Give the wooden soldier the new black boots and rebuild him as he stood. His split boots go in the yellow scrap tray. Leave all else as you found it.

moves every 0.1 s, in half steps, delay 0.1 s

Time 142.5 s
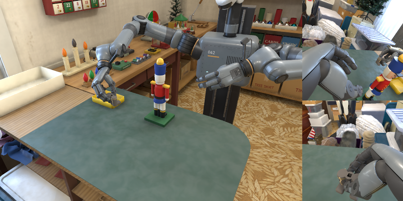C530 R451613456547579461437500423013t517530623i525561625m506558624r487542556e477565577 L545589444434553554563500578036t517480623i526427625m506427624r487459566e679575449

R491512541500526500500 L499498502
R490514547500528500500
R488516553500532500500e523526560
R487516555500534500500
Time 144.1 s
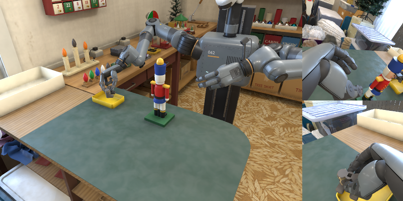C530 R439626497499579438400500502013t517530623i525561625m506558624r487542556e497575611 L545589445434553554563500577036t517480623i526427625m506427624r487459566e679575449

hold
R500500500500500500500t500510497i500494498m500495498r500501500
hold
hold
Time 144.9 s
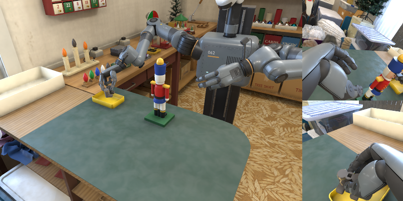C530 R437627501498579439400500503013t517529623i525560624m506558625r486543556e499574612 L545589444434553554563500577036t517480623i526427625m506427624r487459566e679575449

R485526525500502500500e506480500
R494534513e497484495
R497534503e491498494
R499530502e491496494
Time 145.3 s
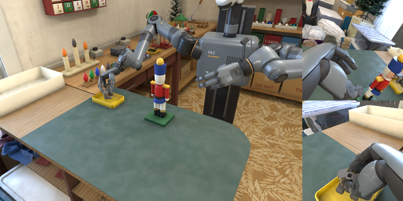C530 R434634506498579439400500504013t517529623i525560624m506558625r486543556e500571612 L545589444434553554563500577036t517480623i526427625m506427624r487459566e679575449

R502526501e490494489
R500522500t501508499i500496499m500496499e490494489
R500514500t500503500i500499500m500499500
Rt500499500i500501500m500501500
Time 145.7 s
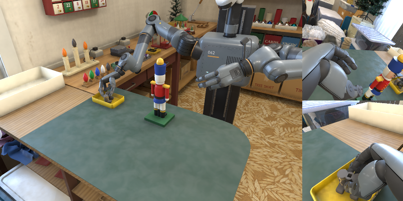C530 R434639506498579439400500504014t517529623i525560624m506559625r486543556e498570610 L545589445434553554563500577036t517480623i526427625m506427624r487459566e679575449

Ri500502500
R500502500t500498500i500502500m500502500
Rt500498500i500503500m500502500
Rt500494500i501507500m500507500r500499502
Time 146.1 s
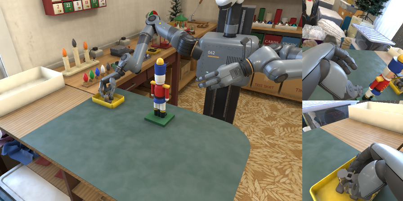C530 R434640506498579439400500504018t516527623i525562625m506560625r486543556e498570610 L545589445434553554563500577036t517480623i526427625m506427624r487459566e679575449

Rt500492500i501510500m500512499r500499505
Rt500495500r500499505
Rr500499505
R501492504t500499500i500503500m500504500r500499505
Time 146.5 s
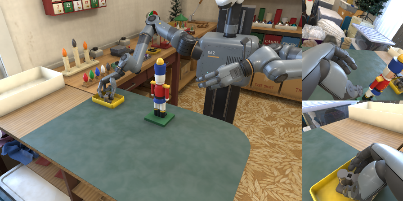C530 R434640506498579438400500504035t516520623i526572625m506572624r487542561e498570610 L545589445434553554563500577036t517480623i526427625m506427624r487459566e679575449

R500480515t500498500i500503500r500499504
R502468523t500496500i500505500m500505500r500499503
R500460529
R502458523t500495500i500504500m500504500
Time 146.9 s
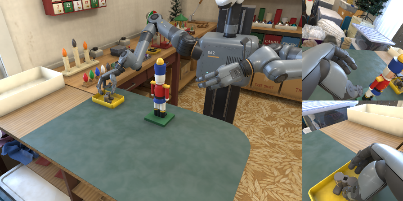C530 R434635510498579438400500504042t516518623i526577625m506576624r487540566e501569612 L545589445434553554563500577036t517480623i526427625m506427624r487459566e679575449

R501456513t501496500i500504500m500504500
R499452496t501495500i500504500m500504500
R497446479t500495500i500504500m500504500
R498450468t500496500i500504500m500504500
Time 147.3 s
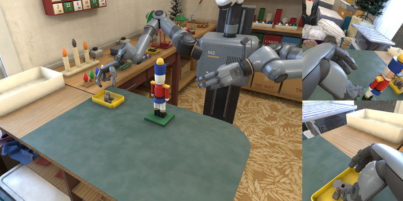C530 R434623510498579438400500504054t517512623i527582625m506582624r487540566e506563614 L545589445434553554563500577036t517480623i526427625m506427624r487459566e679575449

R500462471t500497500
R499476481e490504497
hold
R499498502
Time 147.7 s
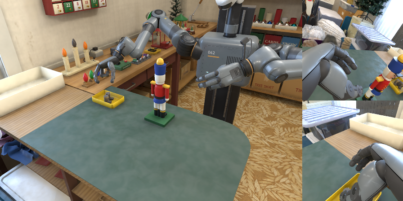C530 R434617506498579439400500504059t517509623i527584625m506584624r487540566e505563612 L545589444434553554563500577036t517480623i526427625m506427624r487459566e679575449

hold
hold
hold
hold
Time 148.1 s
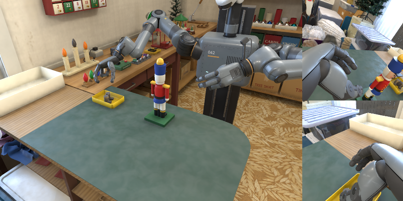C530 R434617506498579439400500504059t517509623i527584625m506585624r487540566e505563612 L545589445434553554563500577036t517480623i526427625m506427624r487459566e679575449

R500500500
L500500500
hold
hold
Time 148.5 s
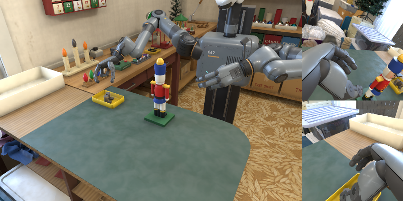C530 R434617506498579439400500504059t517509623i527584625m506585624r487540566e505563612 L545589445434553554563500577036t517480623i526427625m506427624r487459566e679575449

hold
hold
hold
hold
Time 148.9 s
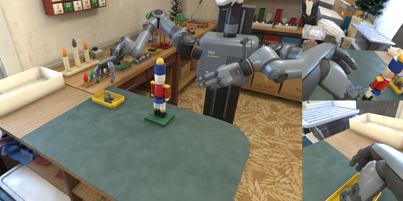C530 R434617506498579439400500504059t517509623i527584625m506585624r487540566e505563612 L545589444434553554563500577036t517480623i526427625m506427624r487459566e679575449

done
